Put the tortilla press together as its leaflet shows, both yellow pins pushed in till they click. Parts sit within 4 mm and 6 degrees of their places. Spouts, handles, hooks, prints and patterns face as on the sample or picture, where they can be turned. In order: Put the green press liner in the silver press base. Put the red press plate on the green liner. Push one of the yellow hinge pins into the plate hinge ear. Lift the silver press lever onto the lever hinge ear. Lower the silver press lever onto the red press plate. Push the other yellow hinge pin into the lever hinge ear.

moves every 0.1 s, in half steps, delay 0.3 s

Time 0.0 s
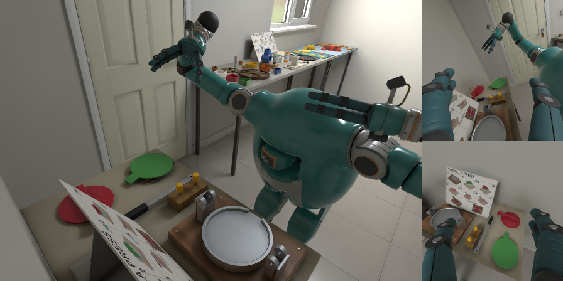C531 R475544426461550422408486537126t500425646i512574647m488574647e475564523 L561546369421507561557544570126t500575645i512426647m488426647e664588320

hold
R502492501 L502494501e490506493
R503476503499500502500e505478504 L503478503499500502500e476506485
R505458504e509460508 L505460504e467496481
R505446504497500501500e516446513 L505448504497500501500e462482482
R505440504e524436519 L506442502497500501500e461474484
R503446503499500502500e524438519 L504446502e467474490
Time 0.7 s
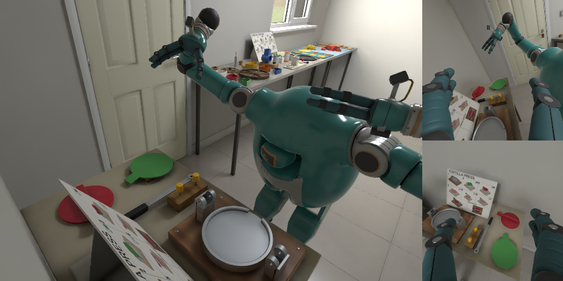C531 R476538427460549422408485537126t500425646i512574647m488574647e476559524 L562541370421507560557545569126t500575645i512426647m488426647e660588318

R502458501e524444521 L502456501e473478497
R499460497e528440525 L498458499e470482500
R495470496501500498500e536438528 L495468496e466492503
R492488492502500496500e534446527 L492484492503500497500e464508508
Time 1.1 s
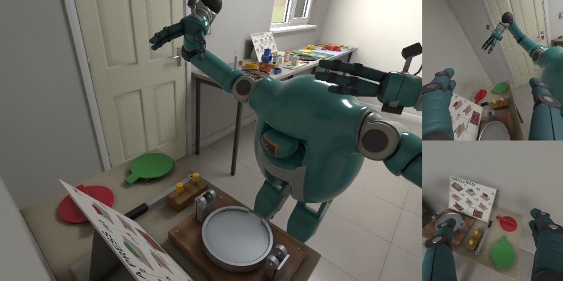C531 R476527427460548422409484537126t500425646i512574647m488574647e480549527 L563530370421507561556546569126t500575645i512426647m488426647e654584315

R491508492503500497500 L491502492e468518504
Le483514499
R496506498501500498500 L497504497501498498500
hold
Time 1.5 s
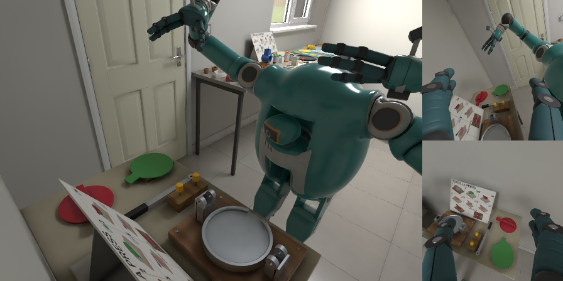C531 R475522426461549422408485537126t500425646i512574647m488574647e488534534 L561525369421507561557544569126t500575645i512426647m488426647e645583316

hold
R502498501
B500498502
B499494505
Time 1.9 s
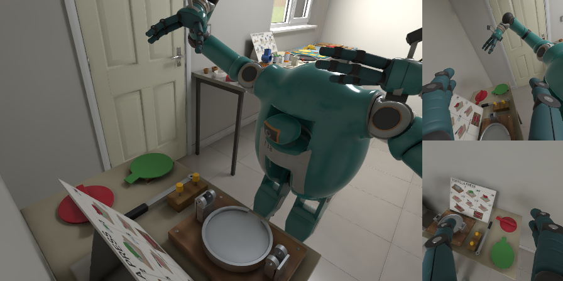C531 R475523426461550422408486537126t500425646i512574647m488574647e487535533 L561525369421507560557543570126t500575645i512426647m488426647e644584316

B498491509
B498488512
B498484515
B497481517
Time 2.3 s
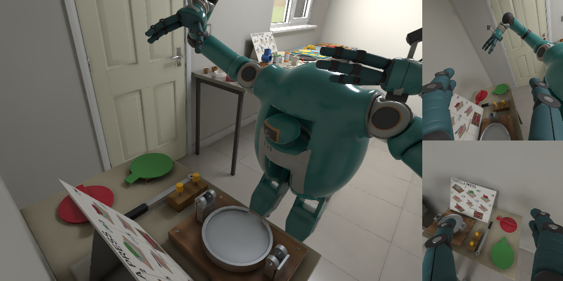C531 R474523426462550422408486536126t500425646i512574647m488574647e486535533 L561525369420507560556543570126t500575645i512426647m488426647e645584317

B497479520
B497476523
B496474525
B496471527
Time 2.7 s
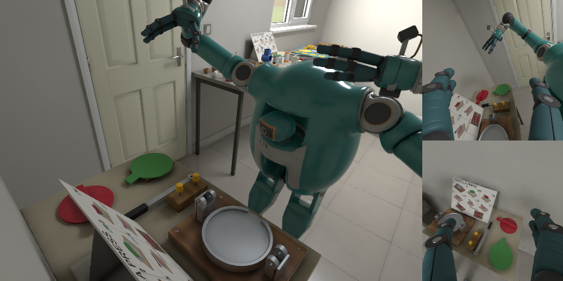C531 R471523426465550420406486532126t500425646i512574647m488574647e479535534 L561525374417507556553543573126t500575645i512426647m488426647e647584325

B496469529
B496467532
B495465533
B495464534
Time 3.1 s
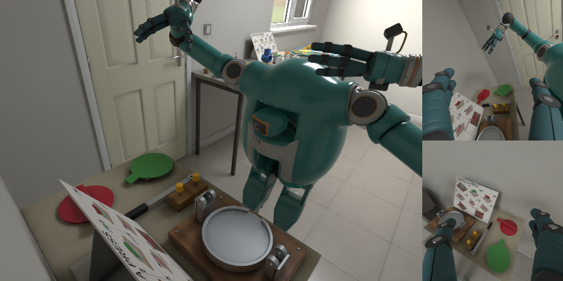C531 R466523427472550418404485524126t500425646i512574647m488574647e466535535 L560525382413507549547543577126t500575645i512426647m488426647e649584339

B495463536
B495462537
B495461537
B495460537
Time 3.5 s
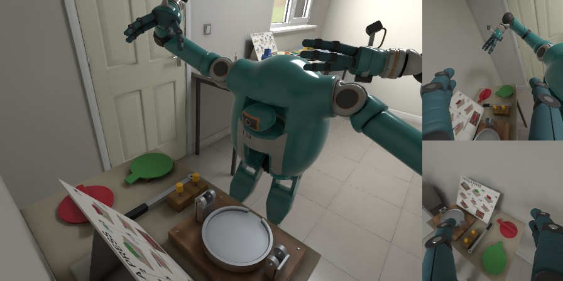C531 R460523428480550415402486514126t500425646i512574647m488574647e449535535 L557525393409507540539544581126t500575645i512426647m488426647e650584358

B495460537
B495461538
B495461537
B495462536
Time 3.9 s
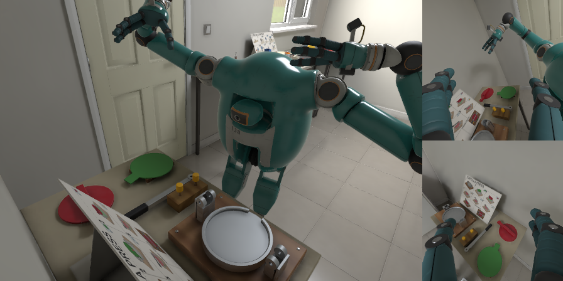C531 R452523427490550414401486503126t500425646i512574647m488574647e430535533 L553525403405507529530544585126t500575645i512426647m488426647e650584380

B495463535
B495464534
B495465533
B495467532
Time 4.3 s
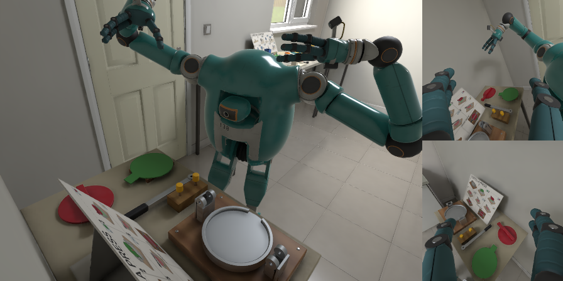C531 R445523426500550413401486492126t500425646i512574647m488574647e411535528 L548525413402507519520544588126t500575645i512426647m488426647e647584401

B496469529
B496472527
B496474525
B497477523
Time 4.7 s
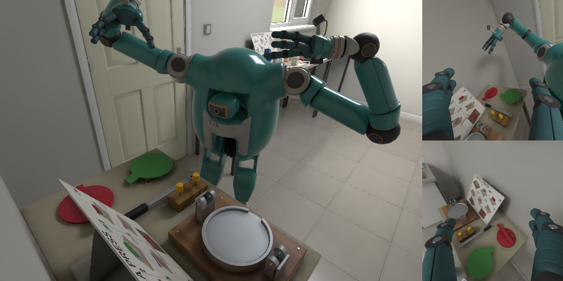C531 R439523424508550414403486482126t500425646i512574647m488574647e395535523 L542525422401507509511544589126t500575645i512426647m488426647e642584420

B497479520
B497482517
B498485514
B498488511
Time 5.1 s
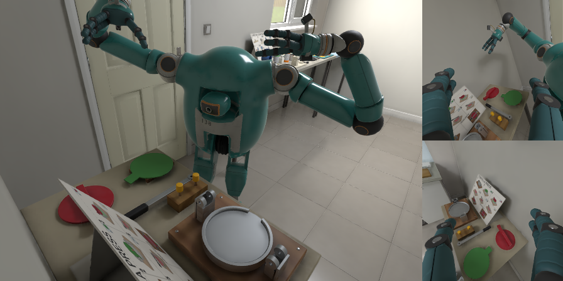C531 R435523423515550414404486475126t500425646i512574647m488574647e383535517 L538525428400507501505544590126t500575645i512426647m488426647e637584433

B499491508
B499495505
hold
hold
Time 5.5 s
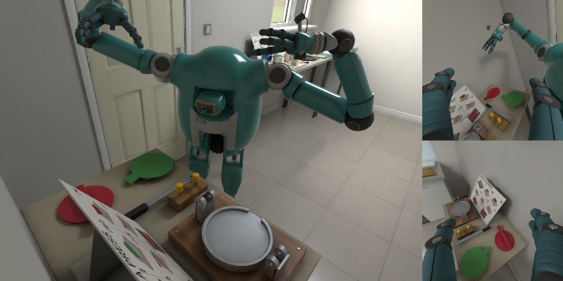C531 R432523422518550415405486471126t500425646i512574647m488574647e375535513 L535525431400507497501544590126t500575645i512426647m488426647e633584442

hold
hold
hold
hold
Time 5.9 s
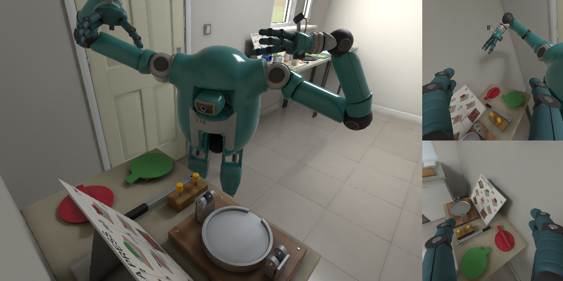C531 R432523421518550415405486471126t500425646i512574647m488574647e374535513 L535525431400507497500544590126t500575645i512426647m488426647e633584443

hold
E502501
E516505
E536511
E550515
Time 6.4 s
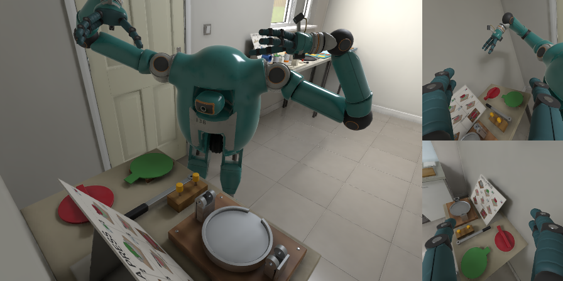C531 R432523421518550415405486471126t500425646i512574647m488574647e374535513 L535525431400507497500544590126t500575645i512426647m488426647e633584443

E544514
hold
hold
hold
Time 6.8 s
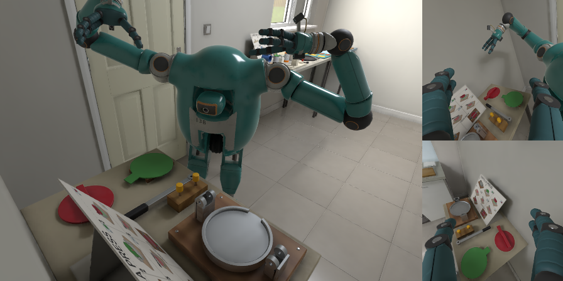C531 R432523421518550415405486471126t500425646i512574647m488574647e374535513 L535525431400507497500544590126t500575645i512426647m488426647e633584443

hold
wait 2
R498504499t500501500i500499500m500499500 L499500496502500499500t500499500i500501500m500501500
R490520493502500501500t500509500i500491500m500491500 L491506482511496495500t500491500i500509500m500509500
R479540483506498500500t500512500i500488500m500488500 L479510462524492489500t500488500i500512500m500512500
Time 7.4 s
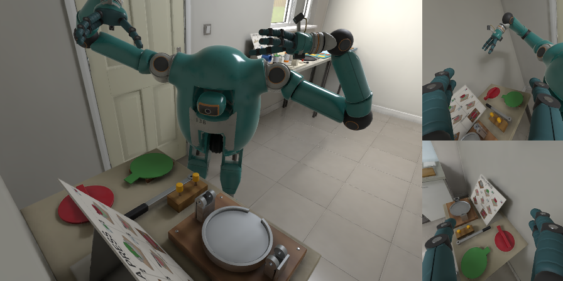C531 R432523421518550415405486471126t500425646i512574647m488574647e374535513 L535525431400507497500544590126t500575645i512426647m488426647e633584443

R464562475511496501500t500511500i500489500m500489500 L462516440541486484500t500489500i500511500m500511500
R453580468515496500500t500508499i500490499m500490499 L451520423553480481500t500491500i500511500m500511500
R448590463515496500500t500507500i500489500m500489500 L447522417559476479500t500493500i500511500m500511500
R448592463515496502500t500506500i500489500m500489500 L448522419560474483500t500494500i500511500m500511500
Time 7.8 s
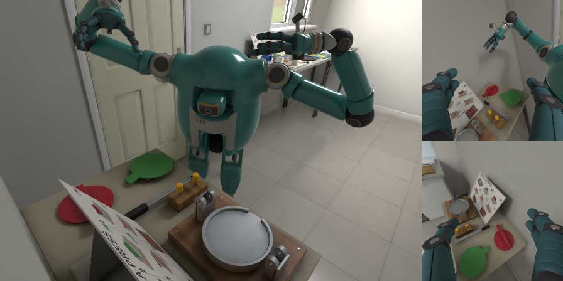C531 R430527420519551416406486470116t500433646i512566647m488566647e373540510 L533526427401512495500535594117t500568646i512434647m488434647e634579443

R448592463515496502500t500506500i500488500m500488500 L447522424561472487500t500494500i500511500m500511500
R448592463515496502500t500507500i500489500m500489500 L444524429559468489500t500494500i500510500m500510500
R448592463515496502500t500508500i500489500m500489500 L442526435558466492500t500493500i500504500m500504500
R450592462517496501500t500508500i500488500m500488500 L439528440558466492500t500492500i500504500m500504500
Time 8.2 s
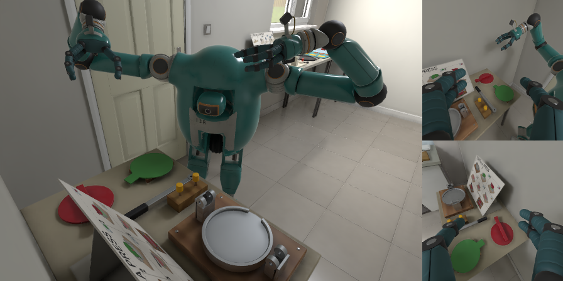C531 R418549411521562424407489465092t500443646i512551647m488551647e370559504 L521532408406531487483490598091t500557646i512448647m488448647e632555437

R450592462517496501500t500509500i500489500m500489500 L438532445558464492500t500500499i500501500m500501500
R448592463515496502500t500509500i500495500m500495500 L438534449556462492500t500494500i500509499m500509499
R448592463515496502500t500509500i500496500m500496500 L437536455555460495500t500499500i500501500m500501500
R450590462515496502500t500510500 L438538459553458495500t500495500
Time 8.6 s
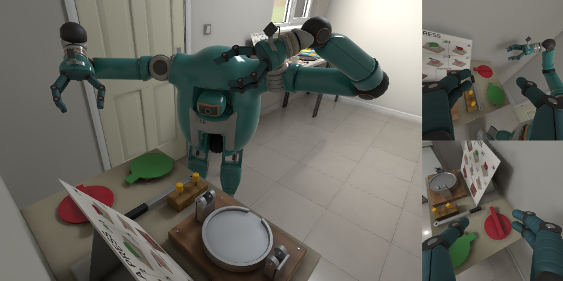C531 R408567404523570432408493461072t500451646i512540647m488540647e369566503 L510537396412543482462456582078t500550646i512455647m488455647e623549428

R452586464513498502500t500503499i500495499m500495499 L440540463553456495500
R455582467513498501500t500514497i500487497m500487497 L439544468553454495500
R464564475511498501500t500504499i500497499m500497499 L438546474548454495500
R476542482507498502500t500502501i500503501m500503501 L440546478546452495500
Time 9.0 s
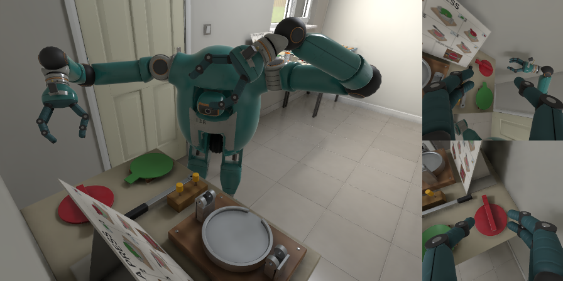C531 R397587397525577442410497457055t500461646i512534647m488534647e370573498 L497546385420556477440432543072t500547646i512458647m488458647e609544418

R487520491 L441548483547450497500
R498506499t500498501 L442552487545448498500
Ri500502500m500502500 L442554494543448498500
L442556500543448498500
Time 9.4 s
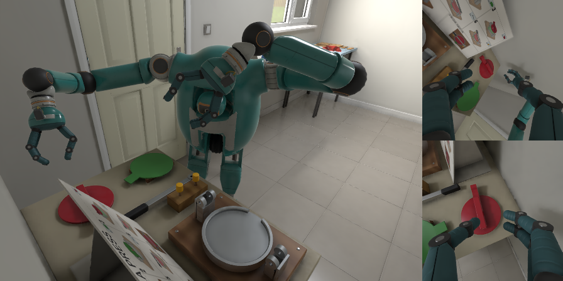C531 R389601391525582449411499455042t500469645i512528646m488528646e372578492 L484556379431568474431428494071t500545646i512457647m488457647e593541411

L443558506541446497500
L445558510539444497500
L442560516539442497500
L444562522537442498500
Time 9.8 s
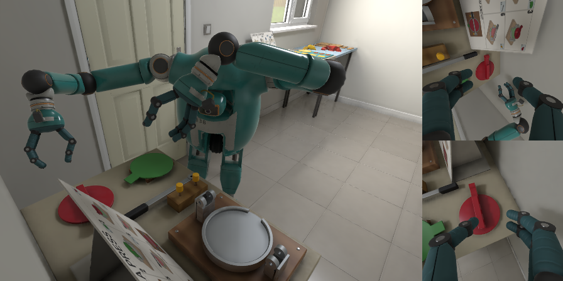C531 R388602391525582449411499455048t500467646i512532647m488532647e372578492 L472568377443578474442439446071t500545646i512457647m488457647e576540408

L446564528534442496500
L447564534532440497500
L449564541530440498500
L451566547530440496500
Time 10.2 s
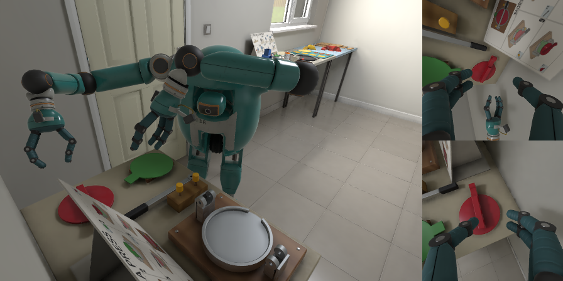C531 R388602391525582449411499455049t500467646i512532647m488532647e372578492 L460581380456586475472460413071t500545646i512457647m488457647e559541407

L455566554527438494500
L457566560526436495500
L460566563523436493500
L463566567521436494500
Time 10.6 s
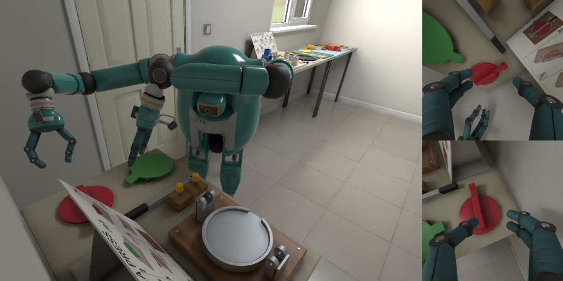C531 R389602391525582449411499455049t500467646i512532647m488532647e372578492 L449595389469593479513482402071t500545646i512457647m488457647e541545410

L465562568519438493500
L471558565517442493500
L479544552513456494500
L487530533509470495500
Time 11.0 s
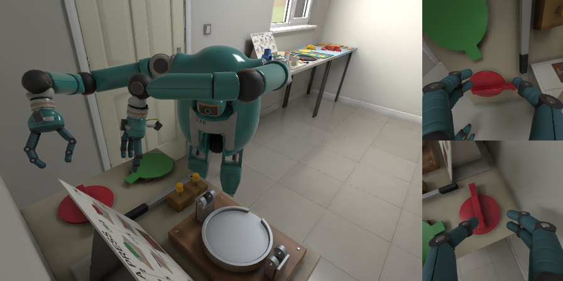C531 R389602391525582449411499455049t500467646i512532647m488532647e372578492 L441610402482597483557496418071t500545646i512457647m488457647e525550417

L494516516
L497506505502496499500
hold
L500498500
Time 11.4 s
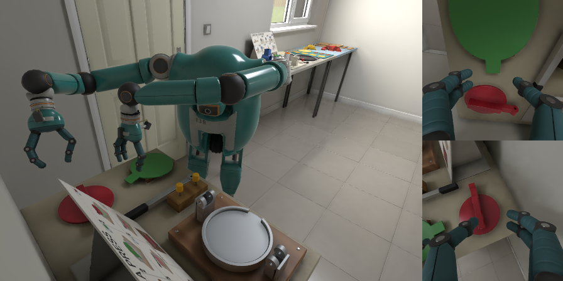C531 R388602391525582449411499455049t500467646i512532647m488532647e372578492 L436620414492599488581499441071t500545646i512457647m488457647e515556424

L500502500t500496500i500504500m500504500
L501516496498500501500t500495500i500505500m500505500
L502532493
L502540493498500501500t500495500i500505500m500505500
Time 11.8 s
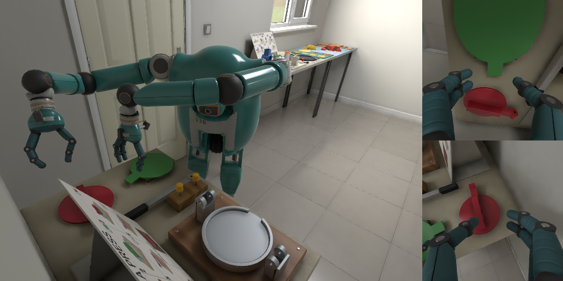C531 R389602391525582449411499455049t500467646i512532647m488532647e372578492 L436620414492599489582500443071t500545646i512457647m488457647e514556424

L500544492496500501500t500495500i500505500m500505500
L498544492t500495500i500505500m500505500
L498536494t500495500i500505500m500505500
L499526496t500495500i500505500m500505500
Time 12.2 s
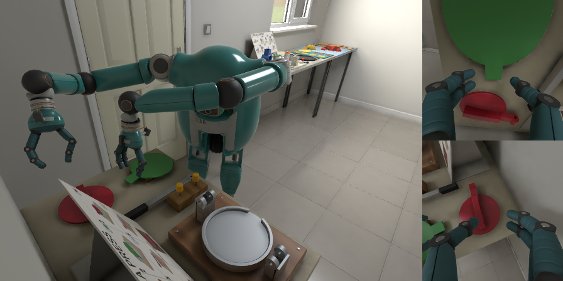C531 R389602391525582449411499455049t500467646i512532647m488532647e372578492 L436627413492599487582499443060t500539646i512462647m488462647e515559424

L499516498t500495500i500506500m500506500
L500508500t500495500i500506500m500506500
Lt500495500i500506500m500506500
Lt500495500i500506500m500506500
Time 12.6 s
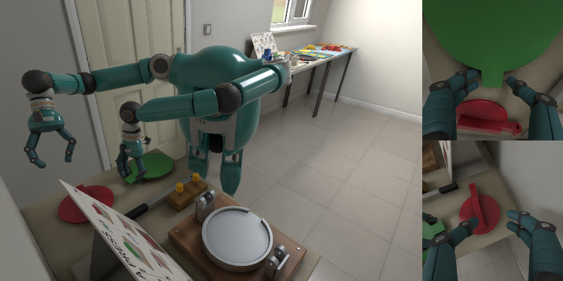C531 R389602391525582449411499455049t500467646i512532647m488532647e372578492 L436634412492599486582499443048t500533646i512468647m488468647e514564425

Lt500494500i500506500m500506500
Lt500495500i500506500m500506500
Lt500498499i500502499m500502499
Lt500494498i500504498m500504498
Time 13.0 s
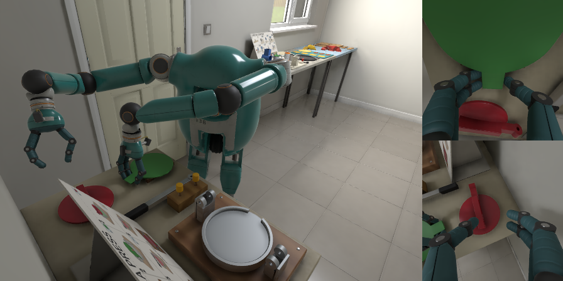C531 R389602391525582449411499455049t500467646i512532647m488532647e372578492 L436635412492599486582499443036t500528646i512474647m488474647e514564425

Lt500493498m500504498
L500496500i500505499m500505499
L501478502
L504458505
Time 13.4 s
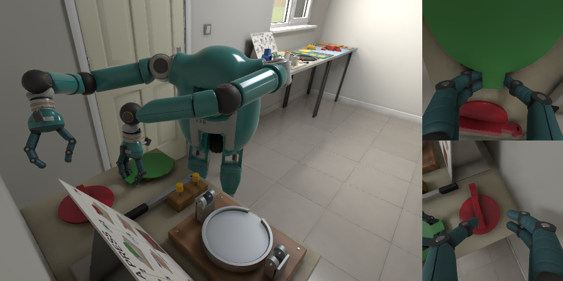C531 R389602391525582449411499455049t500467646i512532647m488532647e372578492 L436635412492599486582499443034t500527646i512476647m488476647e514564425

L506440507500502500500
L507430510502504499500
L508422512503508497500
L510420514503512497500
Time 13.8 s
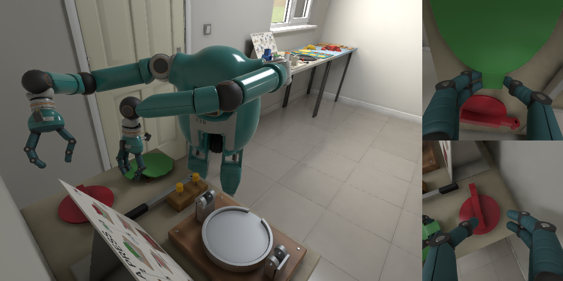C531 R388602391525582449411499455049t500467646i512532647m488532647e372578492 L436629413492599486582499443034t500527646i512476647m488476647e515561424

L513420515505518495500
L515420516507524494500
L518422513506530492500
L522430510506536492500
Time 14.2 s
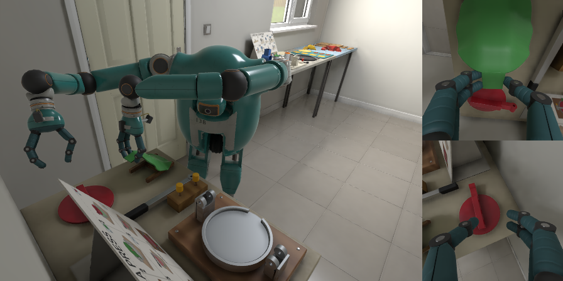C531 R388602391525582449411499455049t500467646i512532647m488532647e372578492 L438612415492599489578499437034t500527646i512476647m488476647e517552422

L526442503504538493500
L530454498503538495500
L535464492503538495500
L537470491501538496500
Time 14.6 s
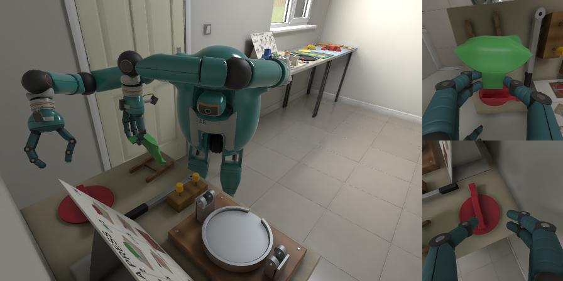C531 R388602391525582449411499455049t500467646i512532647m488532647e372578492 L443594418496600495557498418034t500527646i512476647m488476647e520542422

L538476487499538496500
L537480485501538496500
L539482485501538496500
L539484485499538496500
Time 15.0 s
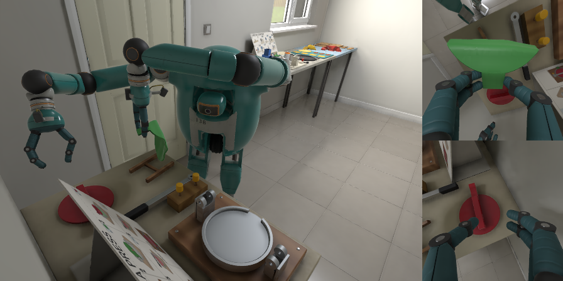C531 R389602391525582449411499455049t500467646i512532647m488532647e372578492 L451587416498600497532498405034t500527646i512476647m488476647e526539419

L541486482499538496500
L541486482499538496500
L539484483499538496500
L539484483499538496500
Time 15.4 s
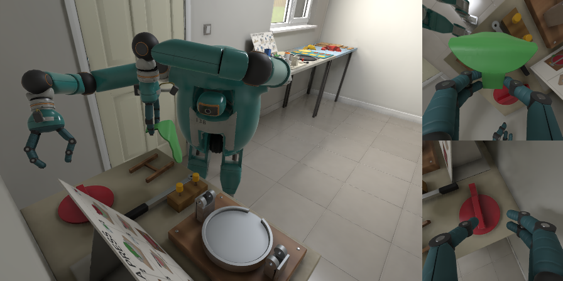C531 R389602391525582449411499455049t500467646i512532647m488532647e372578492 L460584413501600497503497400034t500527646i512476647m488476647e533538415

L539486483501538496500
L541486482501538498500e537488491
L541486482499538498500e540478495
L541484482499538496500e538482495
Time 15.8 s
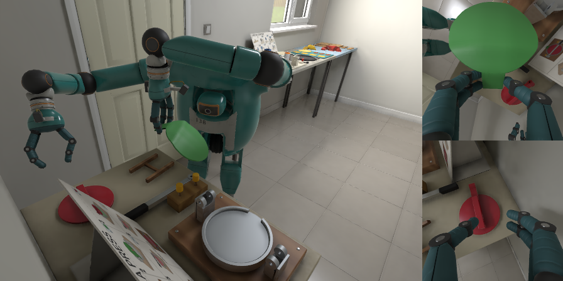C531 R388602391525582449411499455049t500467646i512532647m488532647e372578492 L467581410502600497478497403034t500527646i512476647m488476647e539537413

L539488483499538496500
L535488484499536498500e534490495
L521490488499522498500e523488500
L509496495e506494500
